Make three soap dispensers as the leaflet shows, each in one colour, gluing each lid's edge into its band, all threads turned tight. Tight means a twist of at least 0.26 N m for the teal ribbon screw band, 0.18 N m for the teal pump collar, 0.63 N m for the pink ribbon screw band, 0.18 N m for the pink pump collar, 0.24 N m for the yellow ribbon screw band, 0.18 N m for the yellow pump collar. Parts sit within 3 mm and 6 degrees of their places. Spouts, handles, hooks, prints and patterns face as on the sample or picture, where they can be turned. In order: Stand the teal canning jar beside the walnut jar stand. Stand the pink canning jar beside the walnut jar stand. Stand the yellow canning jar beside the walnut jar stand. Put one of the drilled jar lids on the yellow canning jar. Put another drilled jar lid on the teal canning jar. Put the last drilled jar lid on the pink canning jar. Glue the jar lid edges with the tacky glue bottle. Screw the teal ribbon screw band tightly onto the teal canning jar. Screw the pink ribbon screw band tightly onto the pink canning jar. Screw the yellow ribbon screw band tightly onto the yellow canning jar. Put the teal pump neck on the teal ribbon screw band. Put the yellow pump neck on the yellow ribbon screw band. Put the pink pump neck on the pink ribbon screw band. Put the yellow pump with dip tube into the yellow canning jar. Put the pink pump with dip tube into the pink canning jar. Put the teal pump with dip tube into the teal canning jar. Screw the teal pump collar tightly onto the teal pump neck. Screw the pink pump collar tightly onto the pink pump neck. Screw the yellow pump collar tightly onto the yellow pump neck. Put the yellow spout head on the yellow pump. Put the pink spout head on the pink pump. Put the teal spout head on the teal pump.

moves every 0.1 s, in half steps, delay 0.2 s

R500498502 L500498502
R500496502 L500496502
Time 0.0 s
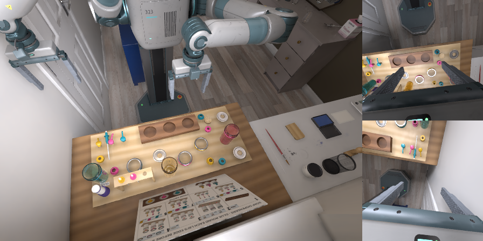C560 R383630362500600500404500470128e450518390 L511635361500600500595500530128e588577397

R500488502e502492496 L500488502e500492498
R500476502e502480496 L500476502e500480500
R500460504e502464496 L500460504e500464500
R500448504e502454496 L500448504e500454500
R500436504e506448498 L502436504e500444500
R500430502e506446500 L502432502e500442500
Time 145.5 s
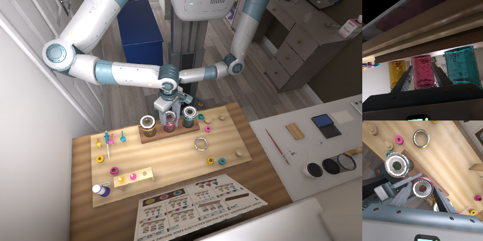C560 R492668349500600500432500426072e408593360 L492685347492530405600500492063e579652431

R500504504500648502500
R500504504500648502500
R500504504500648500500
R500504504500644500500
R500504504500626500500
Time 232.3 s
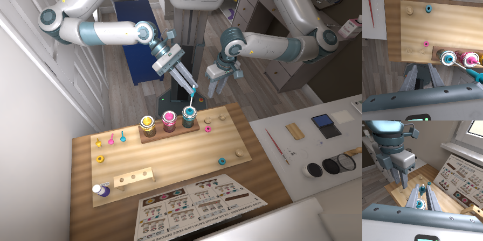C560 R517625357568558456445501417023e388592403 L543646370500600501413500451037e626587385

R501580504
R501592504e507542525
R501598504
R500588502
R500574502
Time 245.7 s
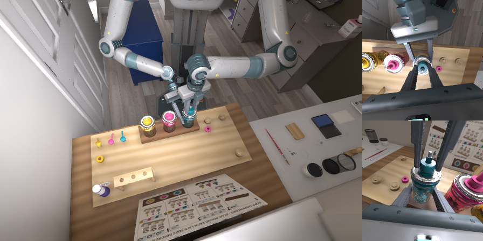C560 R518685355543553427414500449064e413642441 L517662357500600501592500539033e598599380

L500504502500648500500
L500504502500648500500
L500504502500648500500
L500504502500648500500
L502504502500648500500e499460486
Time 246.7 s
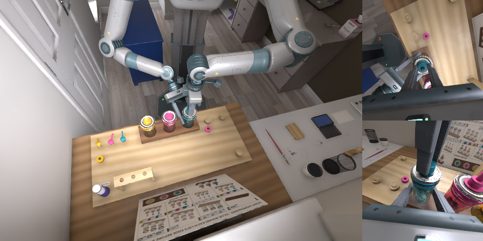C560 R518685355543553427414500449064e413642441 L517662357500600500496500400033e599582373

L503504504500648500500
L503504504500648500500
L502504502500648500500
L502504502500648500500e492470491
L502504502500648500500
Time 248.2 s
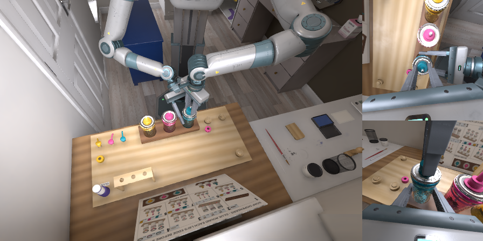C560 R518685355543553427414500449064e413642441 L517663357500600500440499580033e597568369

L502500502500500500512
L502498502500496500500e498494498
L500496502500478500500
L501494504500454500500
L501496504500418500500
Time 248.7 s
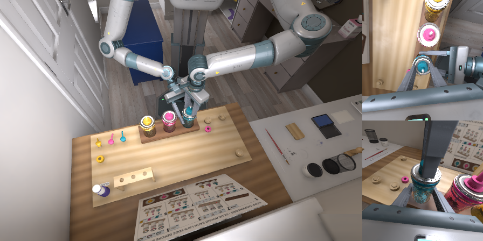C560 R518685355543553427414500449064e413642441 L517663357500600500439499580045e597568369

L501498504500388500500
L500498502500366498500
L500500502500358498500
L500498502500354498500e501526506
L500500502498354500500
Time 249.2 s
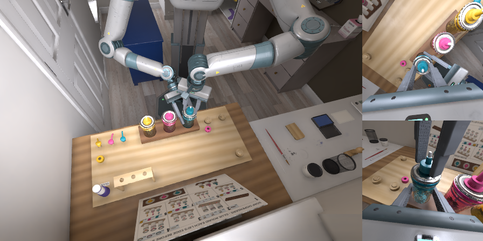C560 R518685355543553427414500449064e413642441 L517663358500600500404500527045e598571370

L500498502498354500500
L501500504500354500500
L500498502500354500500e500530508
L502498502500354500500
L500498500500354500500
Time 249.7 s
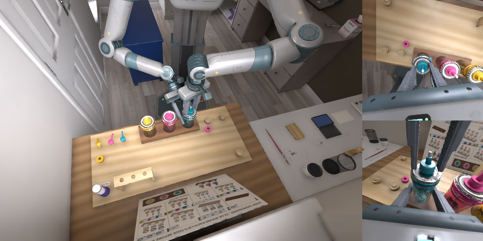C560 R518685355543553427414500449064e413642441 L517663358500600500426500433045e599576371

L502498500500354500500
L500500502500354500500
L502498502500354498500e498534511
L502500502500354498500
L500498502500354500500
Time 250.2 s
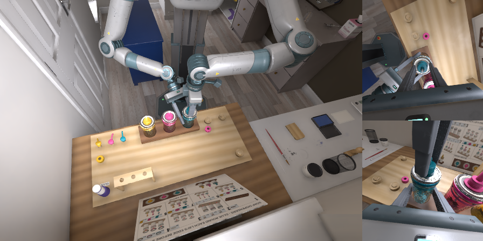C560 R518685355543553427414500449064e413642441 L517663357500600500517500401045e599583374

L500500502500354500500
L502498502500354500500e499538516
L502500502500354500500
L502498502500354500500
L500498502500354500500
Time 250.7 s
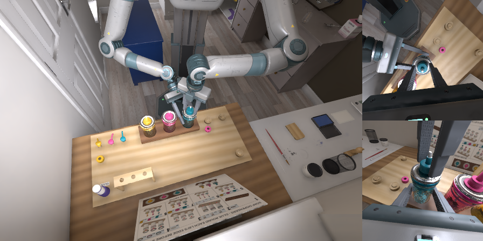C560 R518685355543553427414500449064e413642441 L517663357500600500592500462045e599591377

L500498502500354500500e492544520
L501498504500354500500
L503500504500358498500
L501500504500378500500
L500500502500402500500e491530516
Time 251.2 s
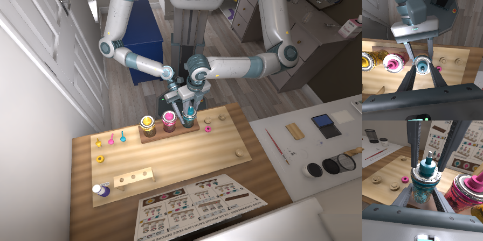C560 R518685355543553427414500449064e413642441 L517663357500600501582500558045e598600381

L500498502498438500500
hold
hold
hold
hold
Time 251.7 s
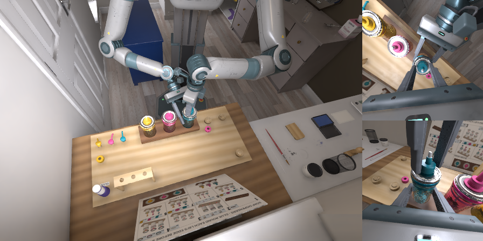C560 R518685355543553427414500449064e413642441 L517663358500600500540500592045e597606384

hold
L502498502500500500460
L502498502500500500460
L502498502500500500467
hold
L502500502500512500500
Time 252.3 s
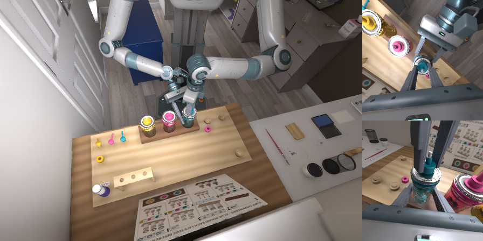C560 R518685355543553427414500449064e413642441 L517663357500600500540500592033e597606384

L502502502500534500500
L502504502500566500500
L500504502500600500500
L500504502500624500500
L500504502500640500500e505452474
L500504502500644500500
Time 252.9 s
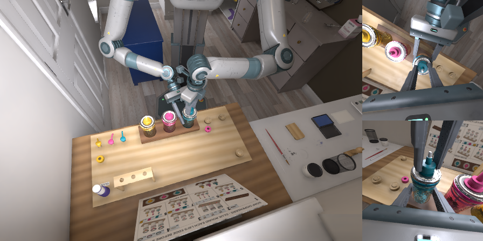C560 R518685355543553427414500449064e413642441 L517663357499600500564500577033e598603383

L500504502500646500500
L500504502500646500500
L500504502500648500500e502454479
L502504502500648500500
L502504502500648500500
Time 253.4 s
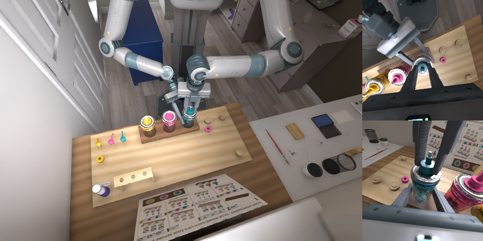C560 R518685355543553427414500449064e413642441 L517663357500600501600500491033e599594378

L502504502500646500500
L500504502500646500500
L502504502500646500500e497462486
L503504504500648500500
L503504504500648500500
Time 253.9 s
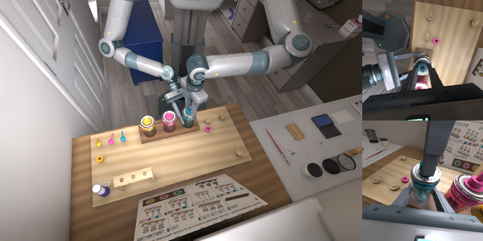C560 R518685355543553427414500449064e413642441 L516663357500600500545500411033e599586375

L503504504500648500500
L503504504500648500500
L502504502500648500500e494466489
L502504502500648500500
L502504502500646500500
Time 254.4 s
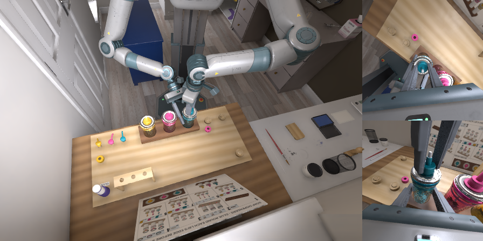C560 R518685355543553427414500449064e413642441 L516663357500600500448500414033e599579372

L502504502500646500500
L502504502500646500500
L502504502500648500500e488472492
L502504502500648500500
L502504502500638500500
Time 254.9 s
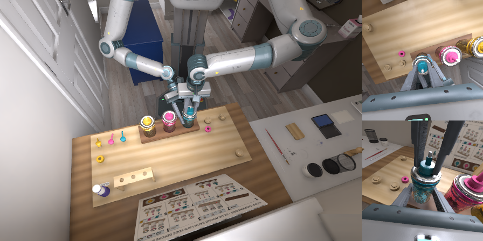C560 R518685355543553427414500449064e413642441 L517663357500600500400500497033e598573370

L503504504500616500500
L503504504500584500500
L503502504500550500500
hold
hold
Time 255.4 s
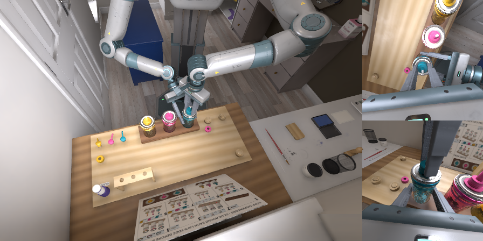C560 R518685355542553426413500450064e413642442 L516663357500600500432500573033e596568369

hold
hold
L503500504500502500513
L503498504500498500500
L503498504500484500500
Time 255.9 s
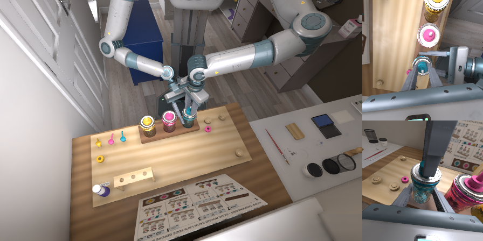C560 R518685355543553427414500450064e413642442 L516663357500600500440500580033e596568369

L503496504500462500500
L502498502500430500500e502508502
L500498502500402500500
L500498502500384500500
L500498502500376500500
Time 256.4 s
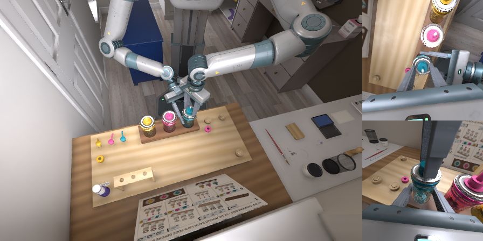C560 R518685355543553427414500449064e413642442 L517663357500600500428500569046e597568369

L502498502500372500500
L502500502500370500500
L503500504500370498500e503522505
L503498504500370498500
L503498504500372498500
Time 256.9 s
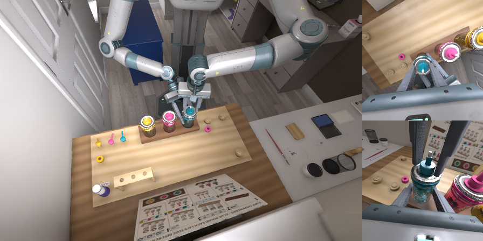C560 R518685355543553427414500449064e413642441 L517663357500600500400500493046e598573371

L503498504500376500500
L500498502498394500500
L502500502500418500500
L500500502500450500500
L502498502500474500500
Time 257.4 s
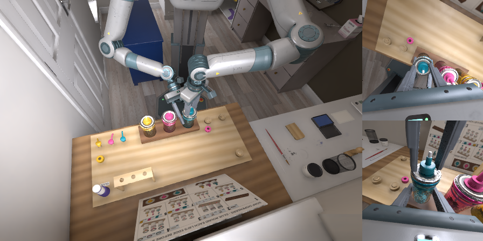C560 R518685355543553427414500449064e413642441 L517663358500600500441500420046e599578372

hold
L500498502
hold
hold
hold
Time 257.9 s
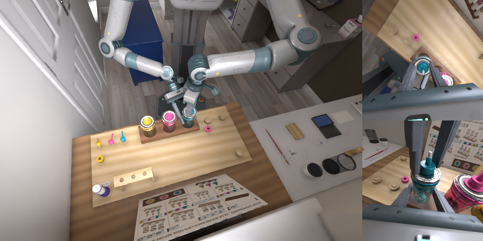C560 R518685355543553427414500449064e413642441 L517663357500600500460500408046e599579372

L500498502500500500460
L500498502500500500460
L503498504500500500466
hold
L503498504500504500500
L503500504500518500500
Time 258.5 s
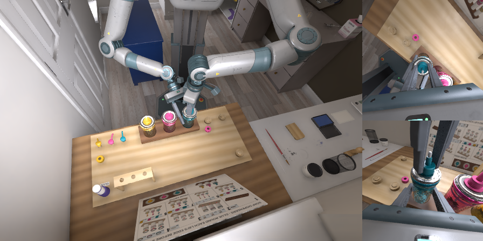C560 R518685355543553427414500449064e413642441 L517663357500600500460500408033e599579372

L500500502500538500500
L500502502500570500500e493480493
L500502502500600500500
L501502504500620500500
L501502504500628500500
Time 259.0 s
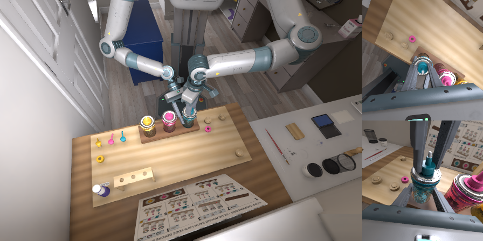C560 R518685355543553426413500450064e413642442 L517663357500600500441500419033e599578372

L501500504500632500500
L501500504500634500500
L501500504500634500500
L501500504500634500500e488472492
L503500504500634498500
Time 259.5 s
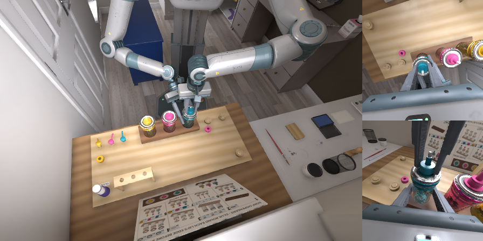C560 R518685355542553426413500450064e414642442 L517663357499600500400499492034e598573371

L503500504500630500500
L503500504500610500500
L502500502500584500500
L502500502500556500500
hold
